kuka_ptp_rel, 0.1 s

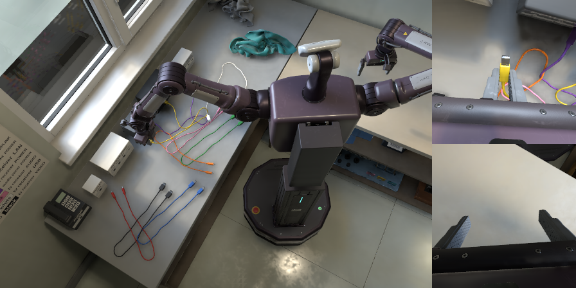R joints 3 120 4 135 -72 26 139, 329 -335 233, 0 0 -100, 0 100 0, 110. L joints -5 128 -83 96 0 31 -18, 111 680 89, 1 0 -100, 92 -38 1, 14. Torso joints 707. Base. Camera -614 254 1561, 43 7 -90, -1 -100 -8

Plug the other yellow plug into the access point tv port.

L: PTP_REL {A1 1.25, A2 -2.47, A3 -4.10, A4 -4.27, A5 2.93, A6 1.72, A7 -2.23}
L: GRIP(0.0)
